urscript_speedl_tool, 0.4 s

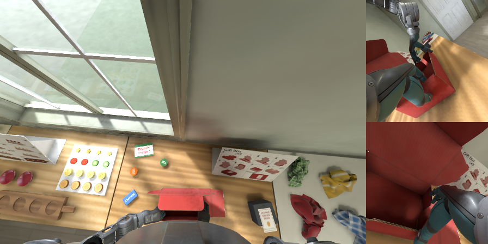R 99 892 -243, -1 100 3, 24 -2 97, 96, tips 14 -9 124, 23 122 117, 2 104 126, -12 97 121. L -138 903 -230, 22 95 21, -97 24 -4, 1, tips 15 -37 123, 21 -60 123, 7 -45 64, -10 -40 62. Base. Head 0 69. Camera 964, 0 93 36, 100 0 0

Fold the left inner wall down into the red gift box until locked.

speedl(in_tool([0.000, 0.000, 0.000, 0.00, 0.00, 0.00]), a=5) # right
rq_move(12) # right
set_thumb([0.000, 0.007, 0.001]) # right
set_index([0.000, -0.004, 0.000]) # right
set_middle([0.001, -0.003, 0.000]) # right
set_ring([0.000, 0.000, 0.000]) # right
speedl(in_tool([0.001, 0.000, -0.001, 0.02, 0.00, 0.00]), a=5) # left
rq_move(255) # left
set_thumb([0.005, -0.037, -0.017]) # left
set_index([-0.006, 0.019, -0.007]) # left
set_middle([0.000, 0.002, 0.009]) # left
set_ring([0.000, -0.002, -0.003]) # left
set_base([0.000, 0.000, 0.000])
set_head([0.00, 0.00])
